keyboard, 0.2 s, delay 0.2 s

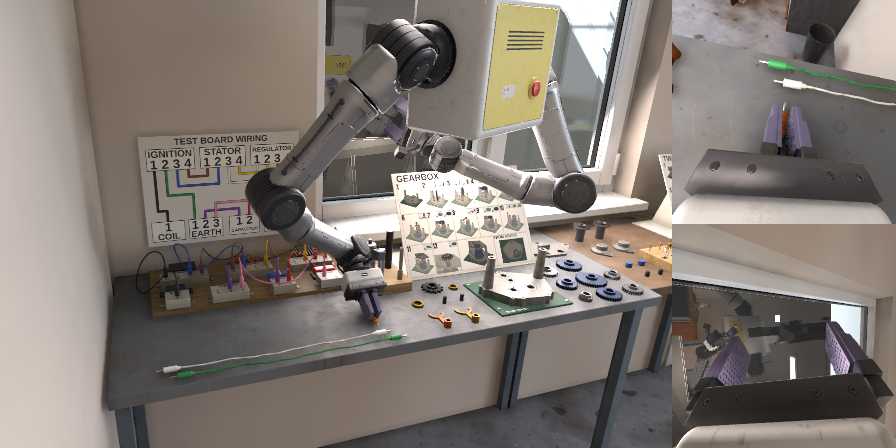R 164 226 1446, -75 -48 46, 10 -76 -64, 94. L 103 629 1103, 29 54 -79, -94 0 -34, 9. Base. Camera 1411, 1 35 94, 100 -3 0

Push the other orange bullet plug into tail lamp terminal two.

L> a6 r35 w9 i8 j3 x9
